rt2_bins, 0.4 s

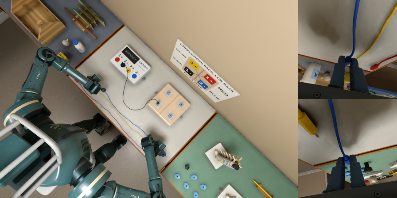R 336 -419 41, 3 -68 -73, 100 -1 4, 11. L 341 319 40, 4 68 -73, -100 1 -4, 11. Base. Camera 410 -205 1177, 11 10 -99, 70 -71 0

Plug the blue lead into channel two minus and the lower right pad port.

0 154 150 187 181 57 108 254 154 96 187 78 61 146 254 128 128 128
